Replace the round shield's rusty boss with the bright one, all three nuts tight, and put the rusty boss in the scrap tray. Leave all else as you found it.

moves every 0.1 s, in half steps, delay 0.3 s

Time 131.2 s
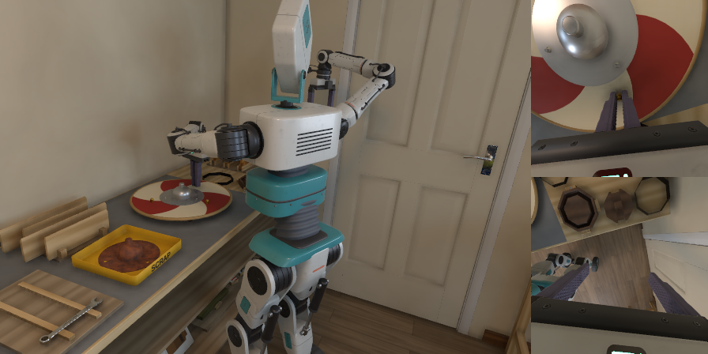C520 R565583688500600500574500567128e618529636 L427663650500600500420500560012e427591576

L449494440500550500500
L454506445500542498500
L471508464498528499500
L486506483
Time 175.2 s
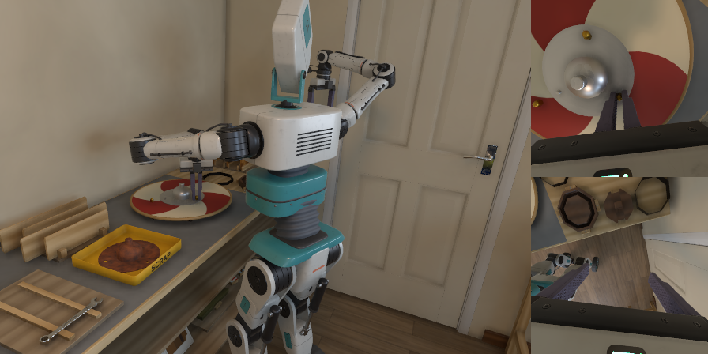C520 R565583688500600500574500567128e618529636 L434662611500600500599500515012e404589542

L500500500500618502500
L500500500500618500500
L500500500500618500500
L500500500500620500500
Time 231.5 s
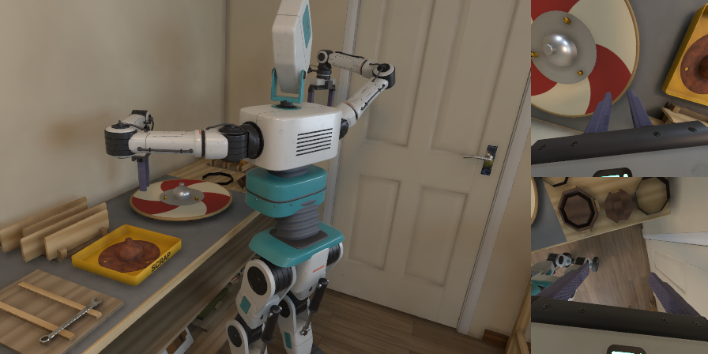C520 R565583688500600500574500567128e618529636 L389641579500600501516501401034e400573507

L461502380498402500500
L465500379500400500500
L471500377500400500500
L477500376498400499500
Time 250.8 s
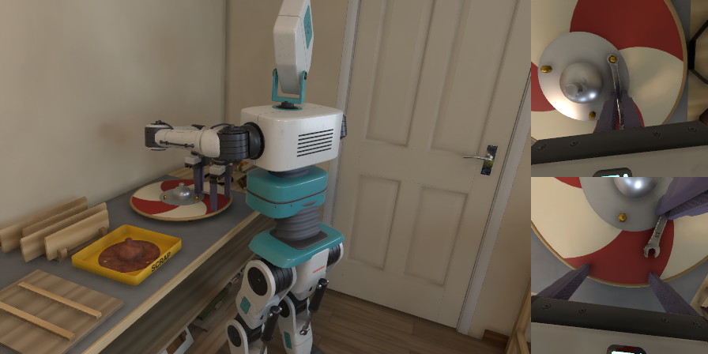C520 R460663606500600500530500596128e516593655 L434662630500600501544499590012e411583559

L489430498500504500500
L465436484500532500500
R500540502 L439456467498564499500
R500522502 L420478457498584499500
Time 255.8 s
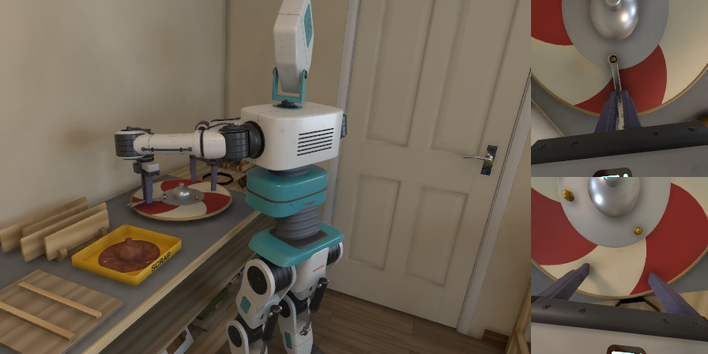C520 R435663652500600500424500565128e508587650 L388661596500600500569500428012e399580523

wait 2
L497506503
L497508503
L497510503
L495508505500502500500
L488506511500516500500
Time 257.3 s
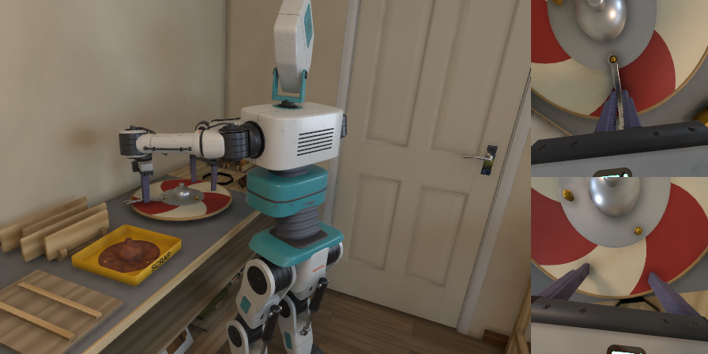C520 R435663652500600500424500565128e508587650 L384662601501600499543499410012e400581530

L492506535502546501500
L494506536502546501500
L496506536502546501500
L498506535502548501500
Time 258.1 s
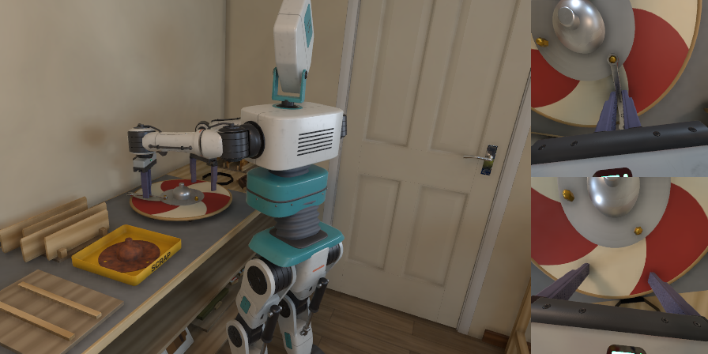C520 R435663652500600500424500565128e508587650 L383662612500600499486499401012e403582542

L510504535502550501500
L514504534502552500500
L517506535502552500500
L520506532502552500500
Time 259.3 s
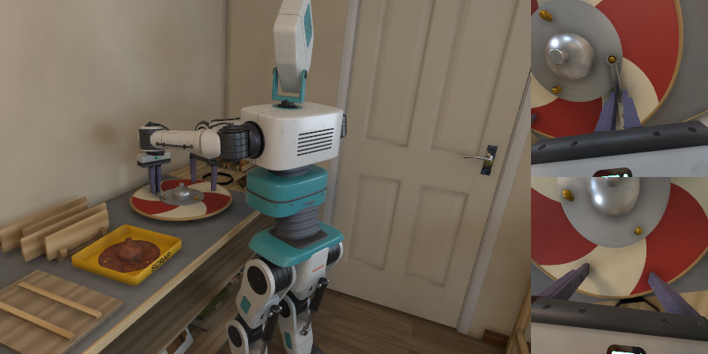C520 R435663652500600500424500565128e509587650 L388662623499600498427498431013e408583553

L489502496502484500500
L489490498500486500500
L494472501
L497446503
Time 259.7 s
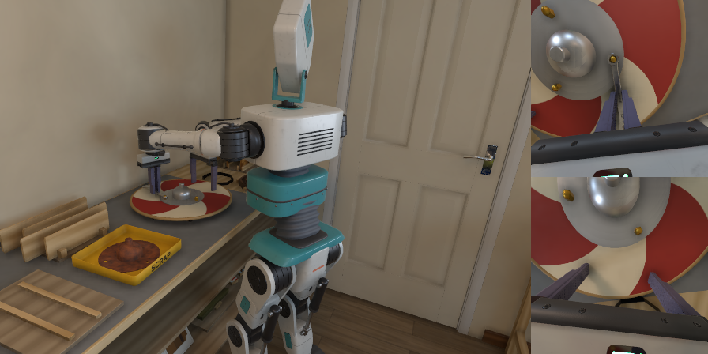C520 R435663652500600500424500565128e508587650 L387662622500600500432500427012e407583552

L502430500500490498500
L524440488500456498500e486460477
L546462477500422498500
L559482470500404498500
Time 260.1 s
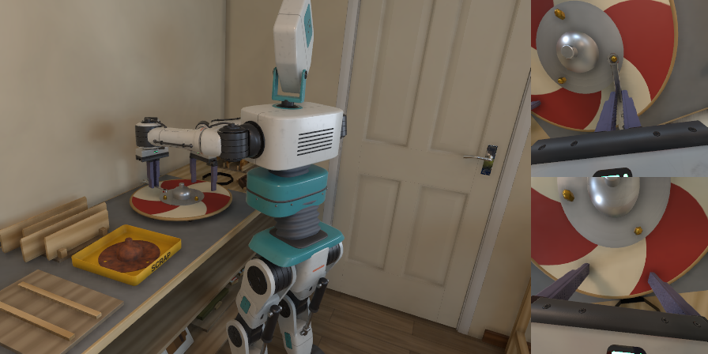C520 R435663652500600500424500565128e509587650 L387653622499600500436500423012e406579550

L564496468499396496500
L564504468499394496500
L564504468500394498500
L564504468500394498500
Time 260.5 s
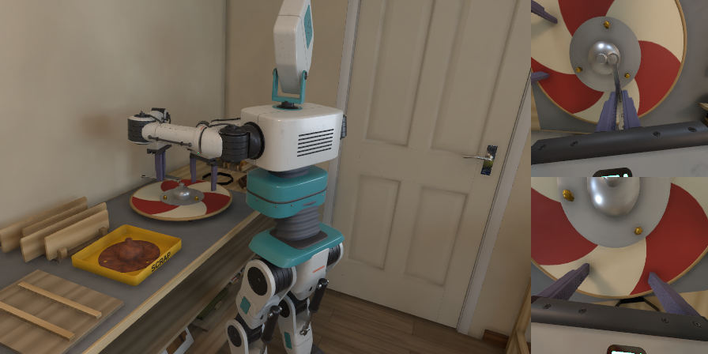C520 R435663652500600500424500565128e509587650 L398644616499600501489500401012e403573542

L562504467500394498500
L562506467499394496500
L564506468499394496500
L564506468500394498500e497496486
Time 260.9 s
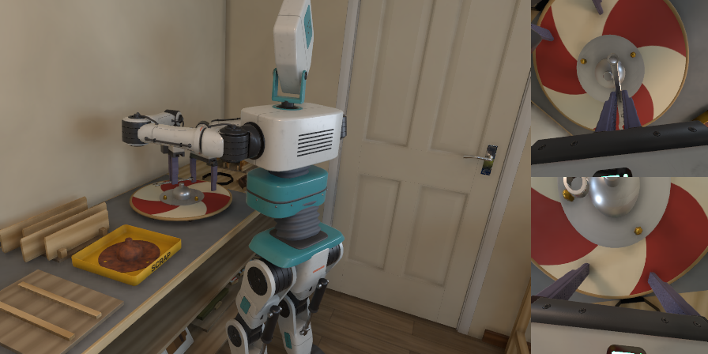C520 R435663652500600500424500565128e509587650 L413644608499600501564501423012e401573535

L562506469500394498500e498496490
Re501516498 L562506469500394498500e499496494
L562512469500396498500e500500500
L551532473500410498500
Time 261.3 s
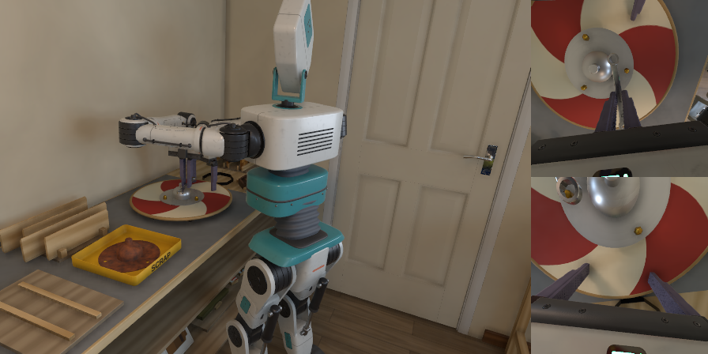C520 R435663652500600500424500565128e508586650 L429644600499600501600501501012e400572531

L539554481499430496500
L520558491499460496500
L506546499498486499500
L497526503
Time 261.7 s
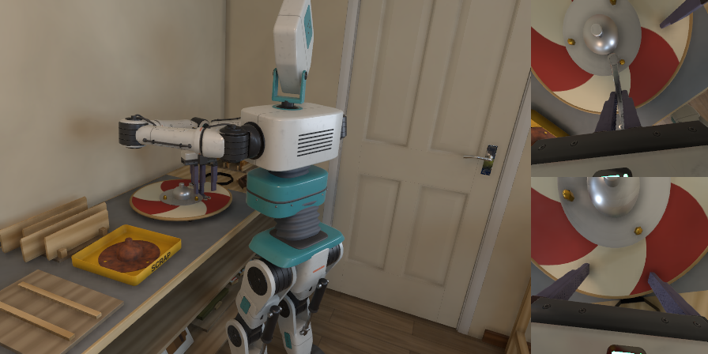C520 R435663652500600500424500565128e508587650 L441651593499600501578500562012e400575531

L497510503500500500500
L497504503
hold
hold
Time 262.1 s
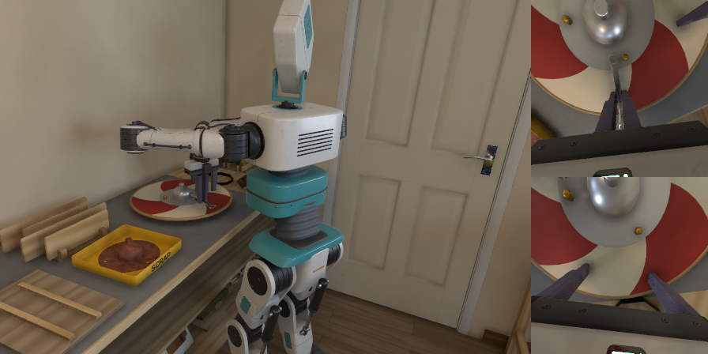C520 R435663652500600500424500565128e508587650 L442657593500600500574500567012e400578532

hold
hold
L497502505
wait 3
R498546500 L505504511
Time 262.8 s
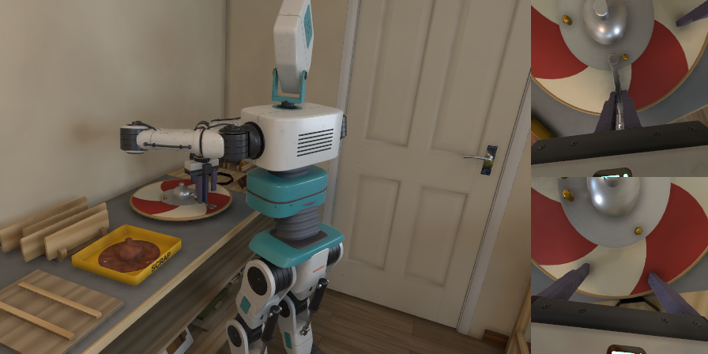C520 R435663652500600500424500565128e508587650 L443657593500600500574500567012e400578532

L515506519
L516510523
R500548500 L511512520
L505514511
L499516504
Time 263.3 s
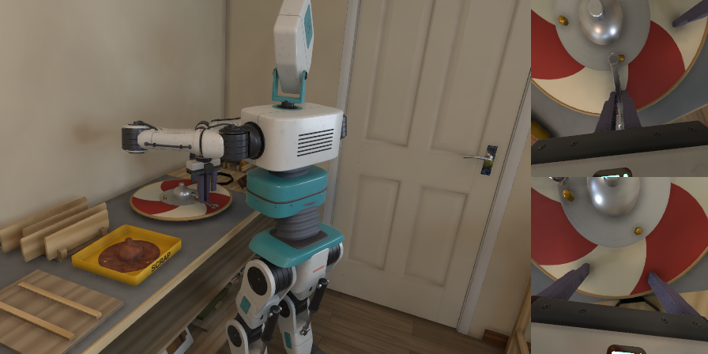C520 R435663652500600500424500565128e508587650 L445657595499600500574500567012e401579536

L497516503
L497514503
L497510503
L495508503
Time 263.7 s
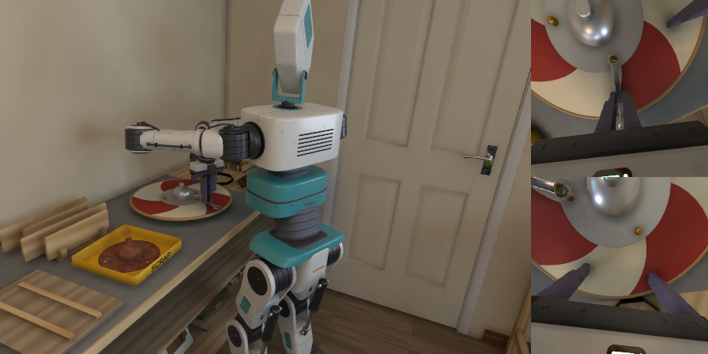C520 R435663652500600500424500565128e508587650 L447659597499600500574500567012e402580538

hold
hold
L497506503
L497508503
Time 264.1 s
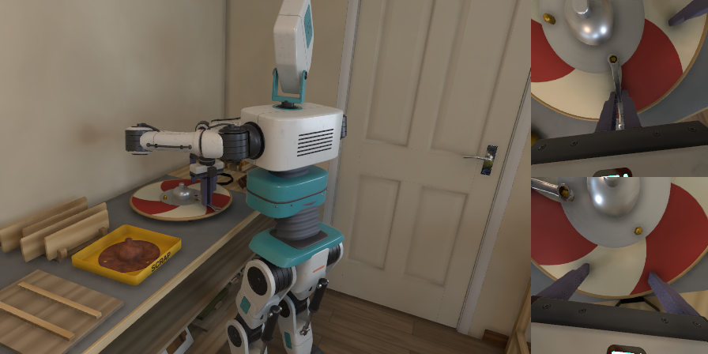C520 R435663652500600500424500565128e508587650 L447661597500600500574500567012e402581538

L497510503
L495508503500504498500
L487506497500516498500
L479504491500530500500
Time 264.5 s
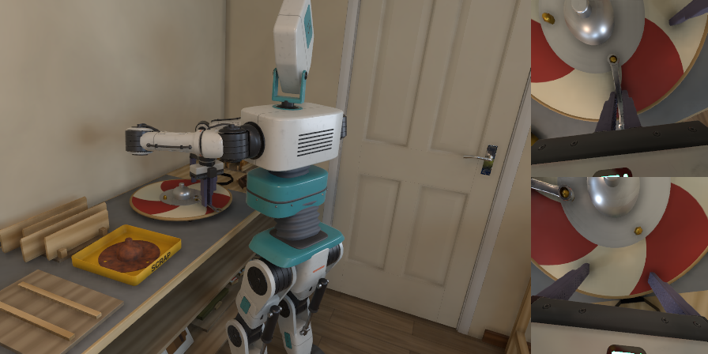C520 R435663652500600500424500565128e508587650 L447662597499600500574500567012e402581538

L473504490500540500500
L471504490498542500500
L469504491499542502500e496488482
L468504493500542502500e495486479
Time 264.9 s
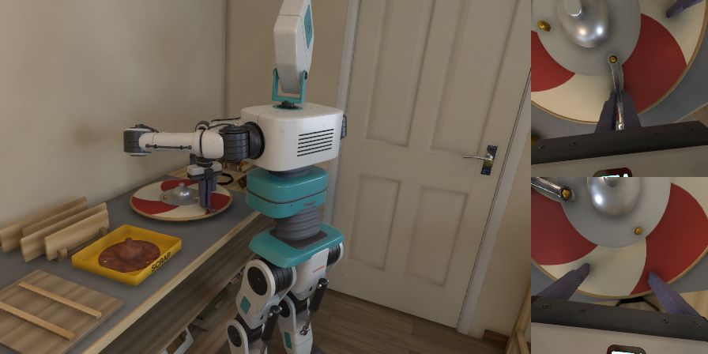C520 R435663652500600500424500565128e508587650 L444662595501600501585499552012e401581534

L466504496500544502500
L467504498500544502500
L465504500500544502500
L465504500500544502500
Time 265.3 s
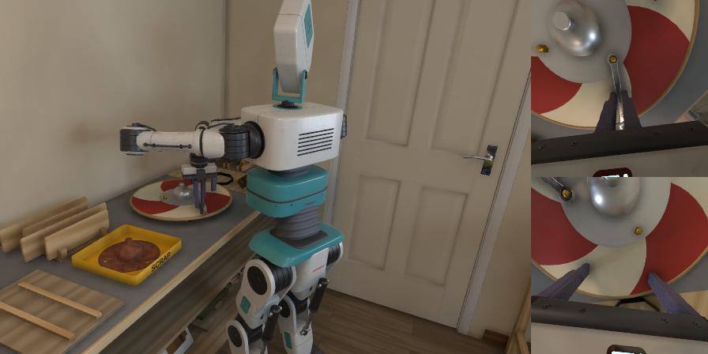C520 R435663652500600500424500565128e508587650 L439662592501600500597499526012e400579530

L464504504500544502500
L465504506500546502500
L463504509500546502500
L464504511500546502500
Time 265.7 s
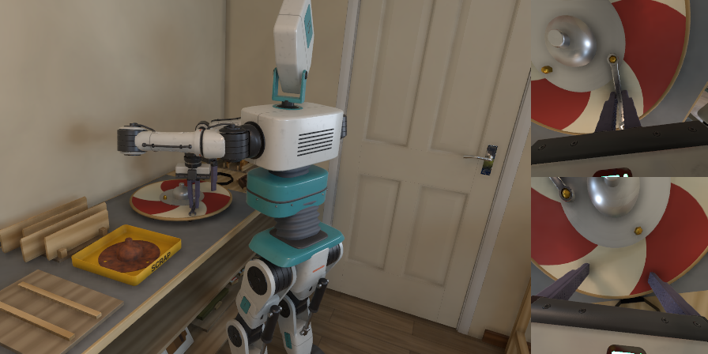C520 R435663652500600500424500565128e508587650 L434662592501600500600499497012e400578527

L464504513500546502500
L464504515500546502500
L465504517500546502500
L465504519501548504500e499488504
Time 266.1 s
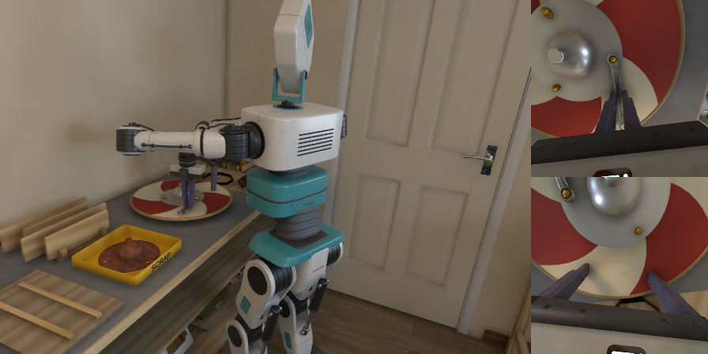C520 R435663652500600500424500565128e508587650 L428662593501600500595499468012e399578526

L466504522501548504500
L467504524501548504500
L467504526503550503500
R500550500 L474504527502550501500
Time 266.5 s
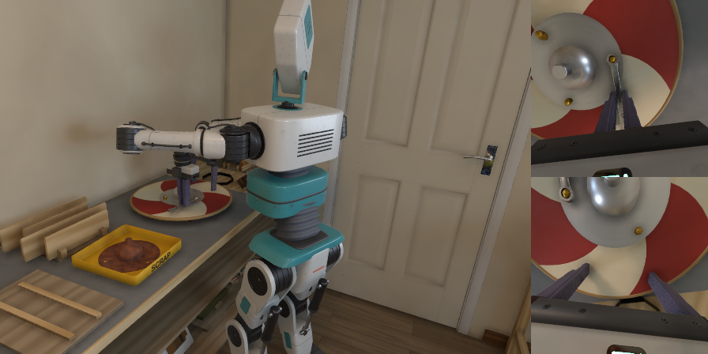C520 R435663652500600500424500565128e508587650 L423662595501600499582498443012e399577527

L489504523502538500500
hold
hold
hold
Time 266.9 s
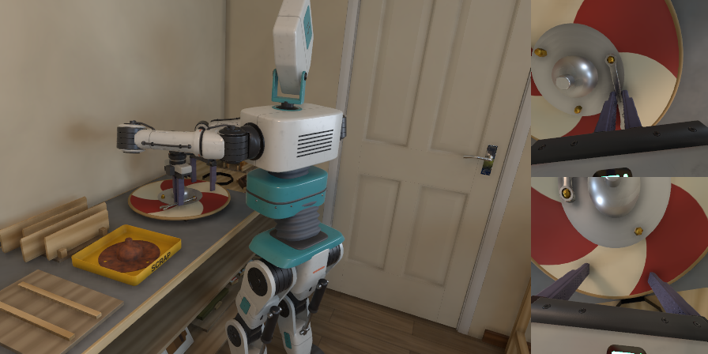C520 R434663652500600500427500568128e508587650 L418662597500600499568499426014e400576528

L500504510502506500500
L501504506502496500500
L500504502502488500500
L500502498502486500500
L500486498500490500500
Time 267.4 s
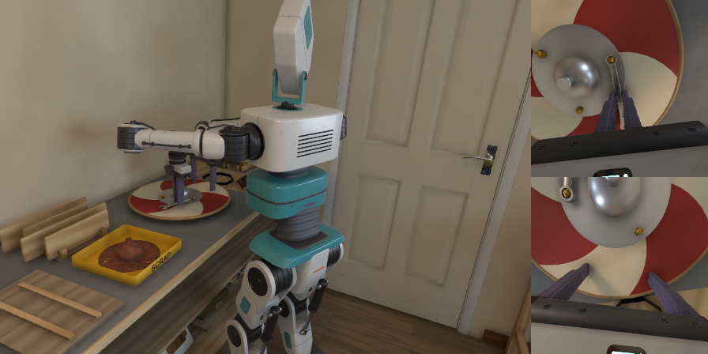C520 R434663652500600500427500568128e508587650 L418662597500600499569499428013e400577528

L498466500
L497436503500498498500
R504546499 L491416498500494498500
R504532499 L469420473498478499500e498462457
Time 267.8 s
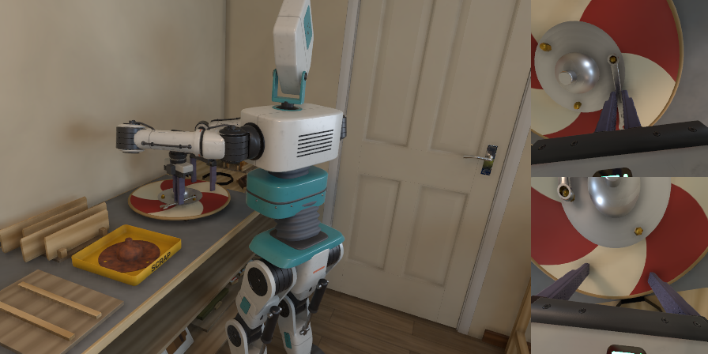C520 R434663652500600500427500568128e508587650 L419658597499600500574501433012e399575526

R504510499 L447440443498458499500e499470428
R504474499 L430466420500442498500
R505436503 L422488407500432500500
R510414518 L423496401498430500500
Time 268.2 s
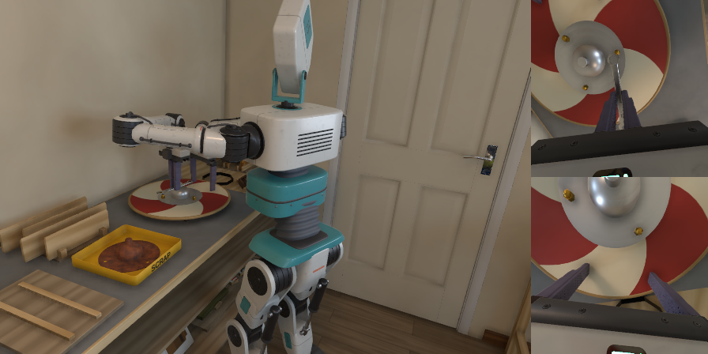C520 R434663652500600500426500568128e508586650 L413642590500600500585500447012e399568516

R522418534 L426498398498430500500
R533432552 L432500397498430500500
R540444563 L438502394498430500500
R542452566 L444502388498432500500
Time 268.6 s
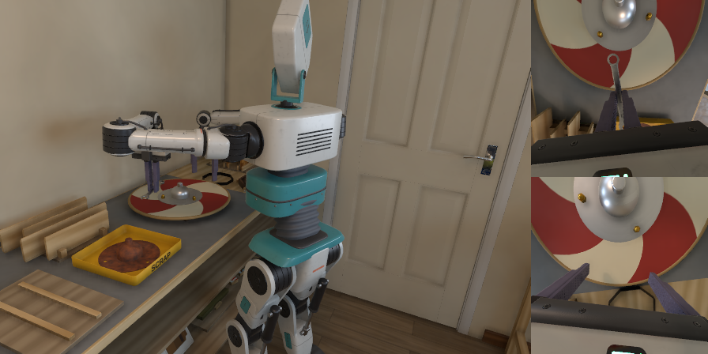C520 R436650654500600501424499566128e511581653 L398640572501600500599499490012e401569499

R540454563 L452500384498432500500
R532466548 L458500383498430500500
R520478532 L463502381498430500500
R510490516 L473502379500430500500e562518434
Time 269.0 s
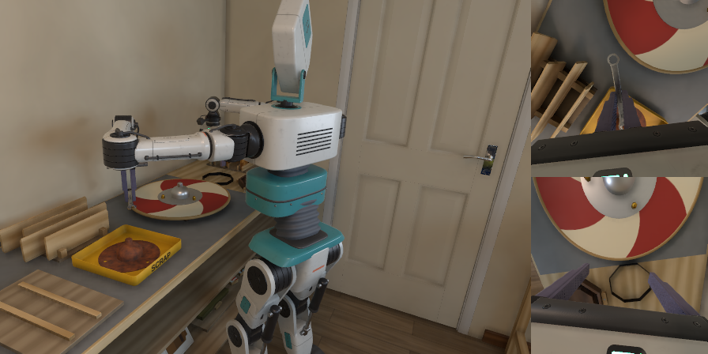C520 R445636669500600500424500565128e520574662 L384639545501600500588499547012e412573475

Re500490500 L483502377500430500500e567524437
L493502376498430500500
L501502376498432500500
L507502375498432500500
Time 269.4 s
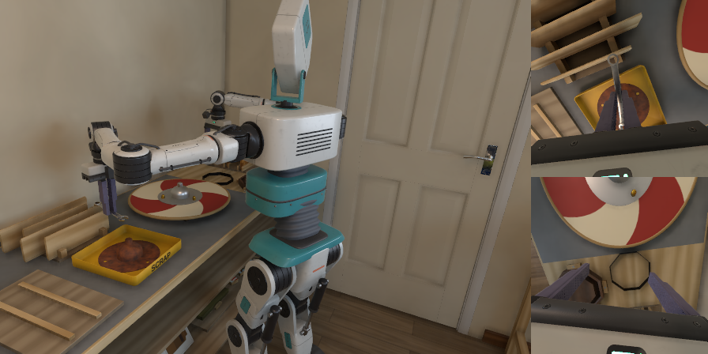C520 R448633674500600500424500565128e522572664 L379640521501600501557499582012e422575463

L510500376498430500500e571518460
L513500375498430499500e568520467
L516502377500432498500e567514472
L520502376500432500500e564510476
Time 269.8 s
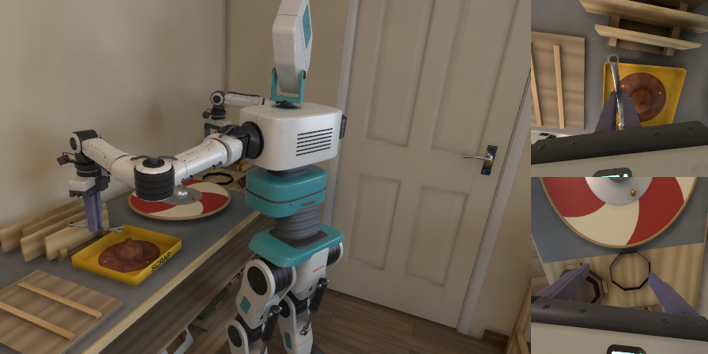C520 R448633674500600500424500565128e522571664 L379640494500600501507499600012e438579451

L522502378498432500500e557510482
L523504379498432500500e548504486
L522504378498432499500e541504490
L524508377498432499500e535506494
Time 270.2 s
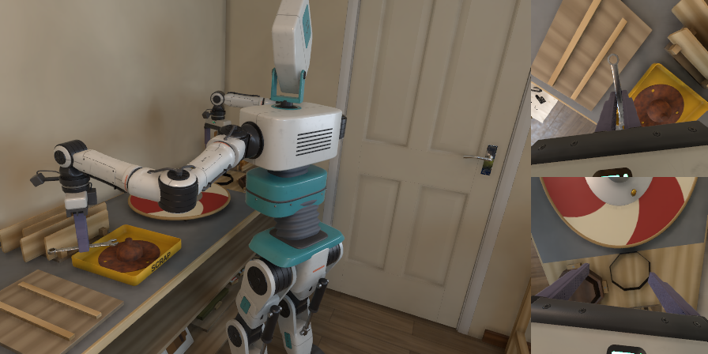C520 R448633674500600500424500565128e522571664 L384640464500600501450499587012e456583444

L523520388498436500500e526506496
L516558420498454500500e520516499
L508594457498474500500e509526502
L500598484e505530505
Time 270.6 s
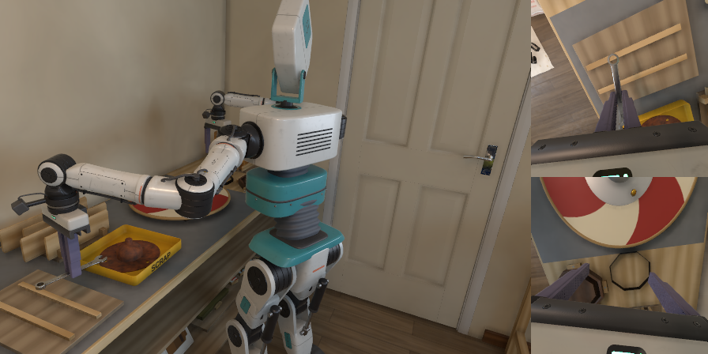C520 R448633674500600500424500565128e522571664 L389641440500600500417500556012e462584443

L499580496e501528506
L500554500
L500534502500500502522
hold
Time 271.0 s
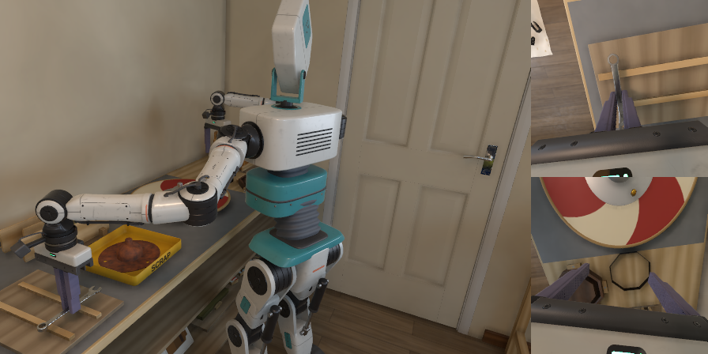C520 R448633674500600501424500565128e522571664 L391661432500600500409500540012e465590443

L500504500
hold
hold
hold
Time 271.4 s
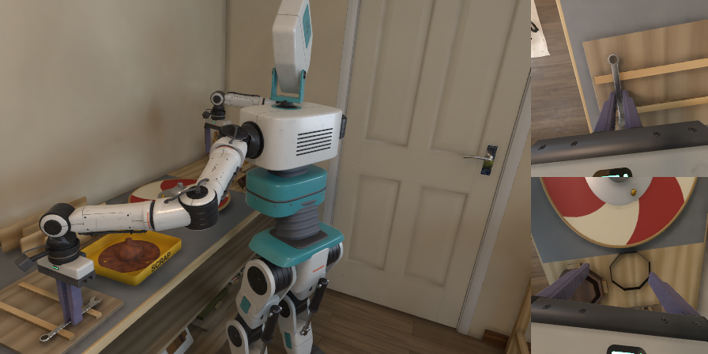C520 R448633674500600501424500565128e522571664 L391666432500600500408500540034e465592444

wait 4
L501498498
L503496497
hold
L500500500
hold
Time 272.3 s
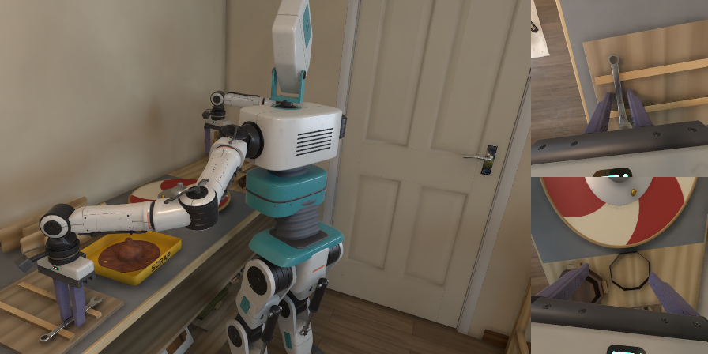C520 R448633674500600501424500565128e522571664 L391666431499600500409500540034e465592444

hold
L500484500
L500462500
L500438500e501480496
L500422502e501480496
L506414507e499474494
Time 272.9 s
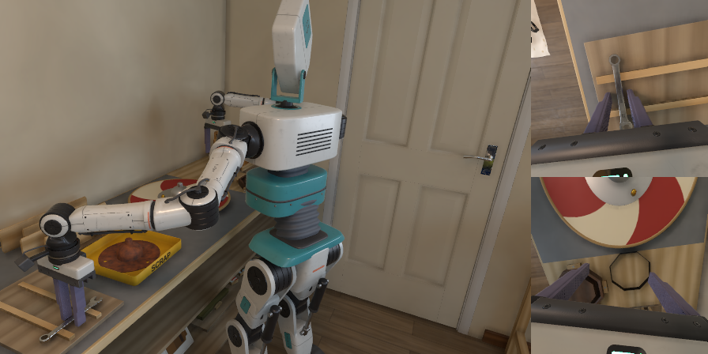C520 R448633674500600501424500565128e522571664 L391663431499600500408499540034e466590443

L510414518500500498540e505472495
L518424533500500498540e511462493
L523438544502500500540e521460493
L522456542502500500540e519472495
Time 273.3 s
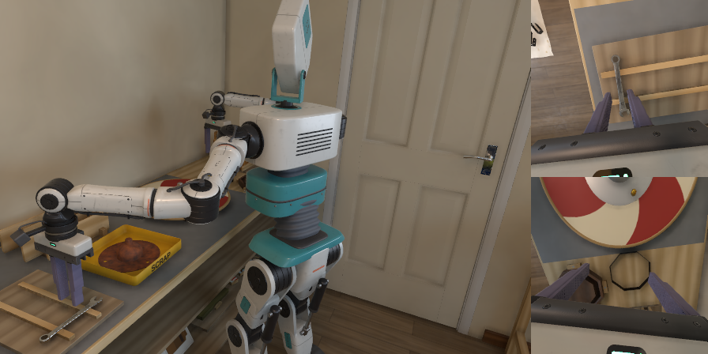C520 R448633674500600501424500565128e522571664 L392646432499600500409500540034e466585442

L516472531500500500535e512476497
L508488515
hold
L500500500
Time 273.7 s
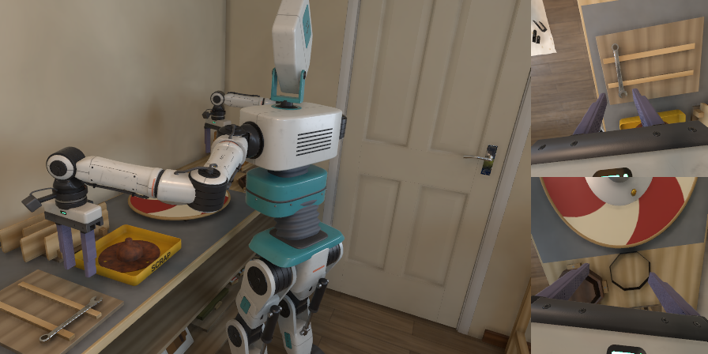C520 R448633674500600501424500565128e522571664 L396634440499600500408500540067e470579441

hold
hold
hold
hold
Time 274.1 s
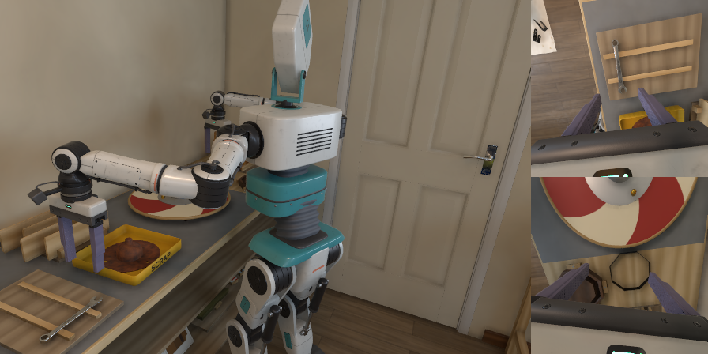C520 R448633674500600501424500565128e522571664 L397633442499600500408500540080e471577441

hold
hold
hold
hold
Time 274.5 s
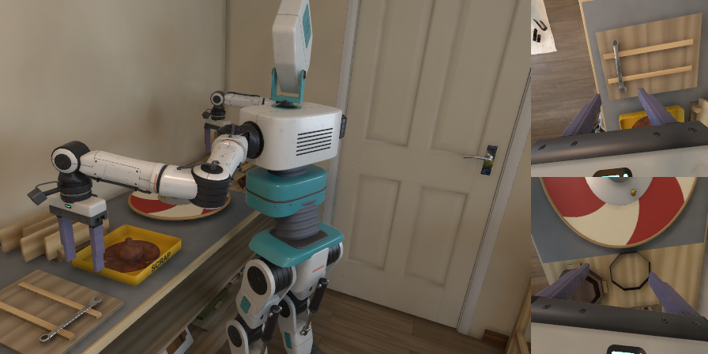C520 R448633674500600501424500565128e522571664 L397633442500600500408500540080e471577441

hold
hold
hold
hold
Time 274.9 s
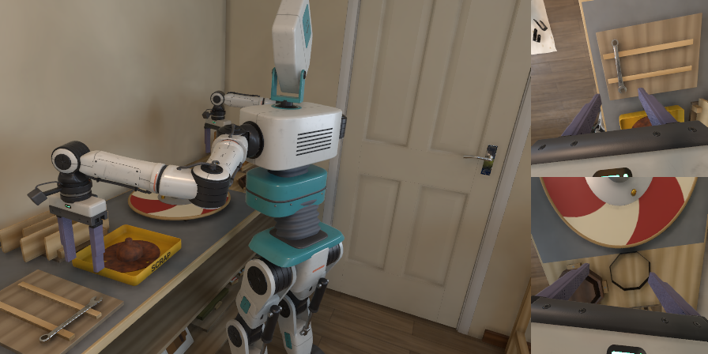C520 R448633674500600501424500565128e522571664 L397633442500600500408500540080e471577441

done
